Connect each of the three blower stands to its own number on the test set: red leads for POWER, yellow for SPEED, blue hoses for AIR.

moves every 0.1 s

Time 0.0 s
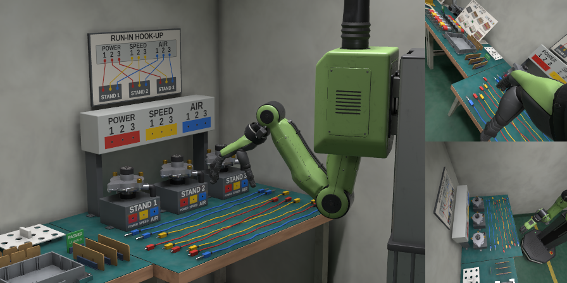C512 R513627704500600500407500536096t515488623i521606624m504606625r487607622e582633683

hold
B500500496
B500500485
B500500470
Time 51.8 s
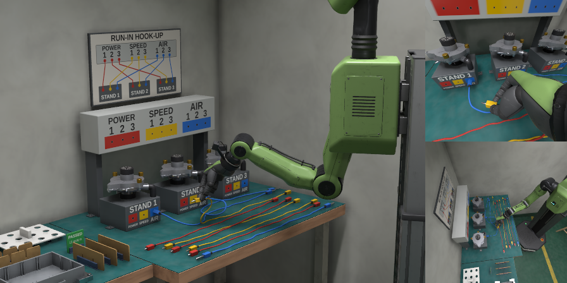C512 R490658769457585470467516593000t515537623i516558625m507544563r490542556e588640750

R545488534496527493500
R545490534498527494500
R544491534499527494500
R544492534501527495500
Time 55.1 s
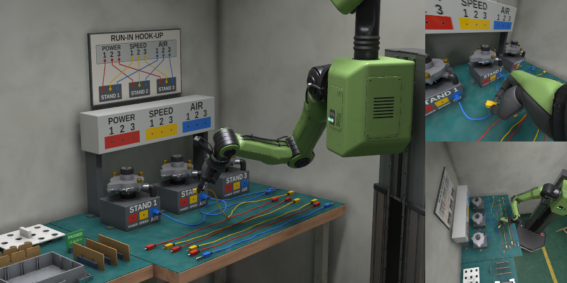C512 R489649763456590504516503599000t515537623i516558625m507545563r489543555e567621774

hold
R502502504501501500500
R505505509502503499500
R507508515502507500500
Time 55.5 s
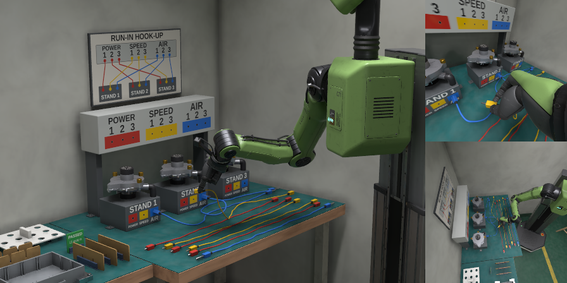C512 R490649764457590505517502599000t515537623i516558625m507545563r489543555e568621775

R509511521502512501500
R510515528503517501500
R510518533503520502500
R509521537504523504500
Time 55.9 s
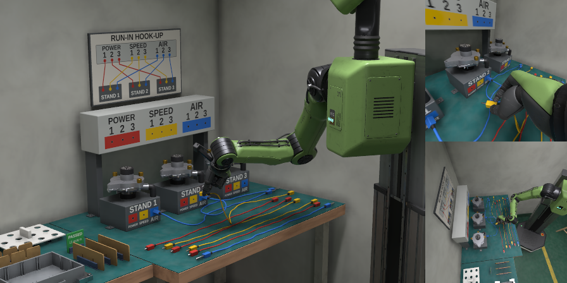C512 R494656777458589520541499591000t515537623i516558625m507545563r489543555e569619777

R507523540504524504500
R502524541504522504500
R496523539503518505500
R491518533502510504500
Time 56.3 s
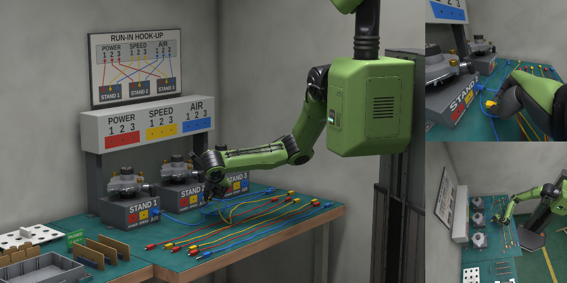C512 R495666794462585536566498575000t515537623i516558625m507545563r489543555e566620775

R488513526500503502500
R488507518
R491502510
R495499504
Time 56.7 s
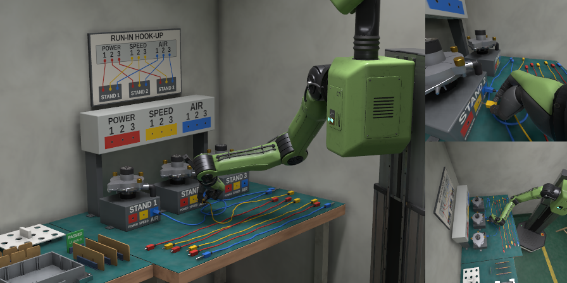C512 R489671804462584538570500571000t515537623i516558625m507545563r489543555e562619774

hold
hold
R500500500
hold
R500500499500501501500
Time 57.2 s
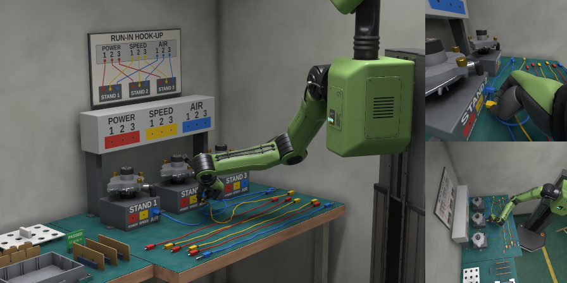C512 R489671805461584538570500571000t515537623i516558625m507545563r489543555e561619774

R499501499500502503500
R497501500
R497500502
R496499504
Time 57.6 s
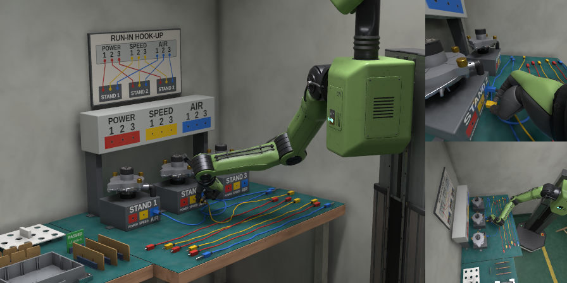C512 R488671805460583539571502570000t515537623i516558625m507545563r489543555e561619774

R496500504500500500500t502524490i505474488
hold
hold
R494500503t504528487i506470484
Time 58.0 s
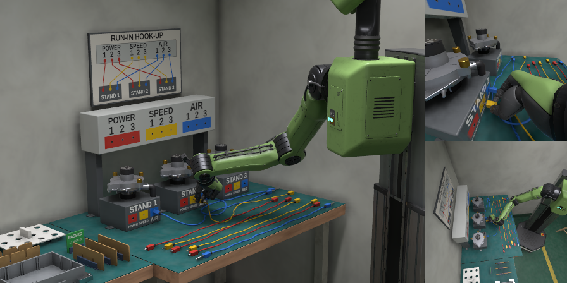C512 R487671806460583539572502570000t514537623i516558625m507545563r489543555e560619774

R490499505499500501500t505533483i507465480
R490499505t506534482i508464479
R491500504
R491500505i508464478
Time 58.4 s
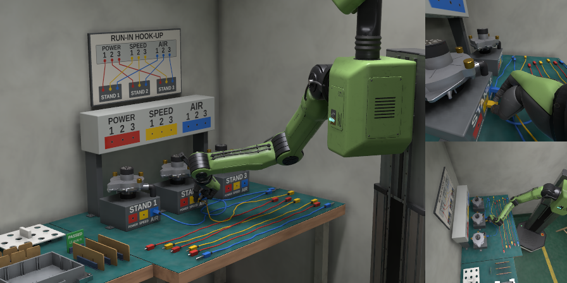C512 R486671807460583538572503569000t514538623i516559625m507545563r489543555e558619773

R491500505
R492500504500499501500
R492499503
R491500504
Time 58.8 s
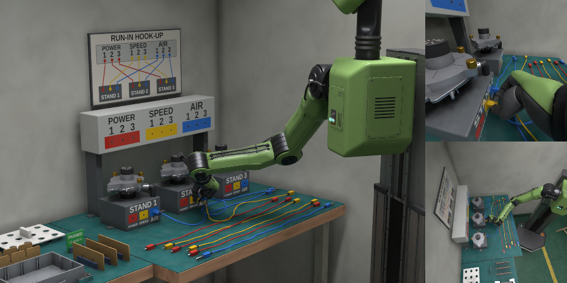C512 R485671808460584538572503569000t513538623i516559625m507545563r489543555e557619773

R491501504500498502500t507534482i508464479
hold
R492500504
R495500504500499500500
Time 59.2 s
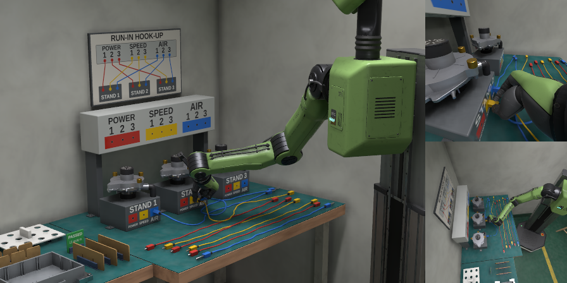C512 R484671808460583538572503569000t512540622i515560625m507545563r489543555e557619773

R498500503
R500500501
R501501500501499501500
hold
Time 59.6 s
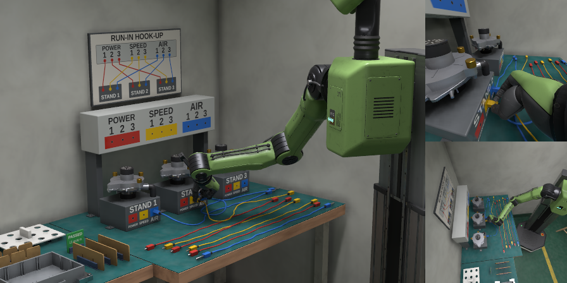C512 R485671807459583538572503570000t514539623i516560625m507545563r489543555e558619773

hold
Rt504526487i506471486
Rt501509497i502490497
R499500500500500499500t500499500i500501500
Rt500498500i500502500
R500501500500500500500t500497500i499503500
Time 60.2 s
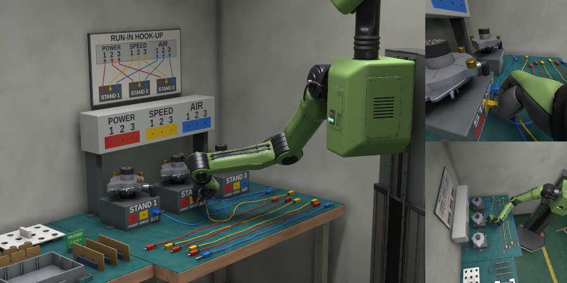C512 R485671807460583538572503570002t513537623i516562625m507545563r489543555e558619773

Ri500503500
Rt501498500
Rt501496500i500499500m500500502r500499502
R500499500t501496501i500499500m500499505r500499505
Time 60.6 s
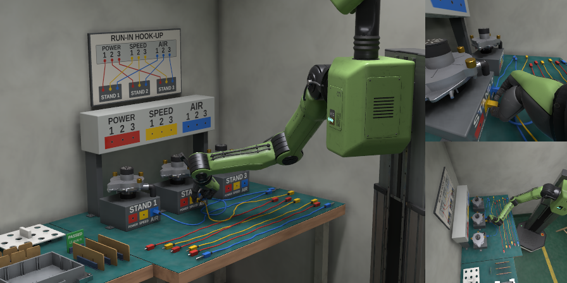C512 R485671808459583538572503570006t514534623i515565625m507545563r489543555e558619773

R502494497501500500500m500497506r501499505
R504489493502500499500t501498501m500500505r501499505
R505484484m499501504r500499505
R503481475500497499500m499501504r500499505
